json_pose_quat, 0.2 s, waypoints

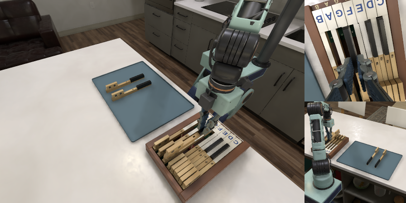R 467 287 125, -1 0 -100, -5 100 0, 10. Base. Camera 770 459 562, -35 -60 -72, -86 51 -1
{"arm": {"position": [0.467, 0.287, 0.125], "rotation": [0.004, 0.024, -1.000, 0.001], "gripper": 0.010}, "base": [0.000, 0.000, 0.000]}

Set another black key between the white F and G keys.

{"arm": {"position": [0.467, 0.293, 0.120], "rotation": [0.000, 0.022, -1.000, 0.000], "gripper": 0.000}}
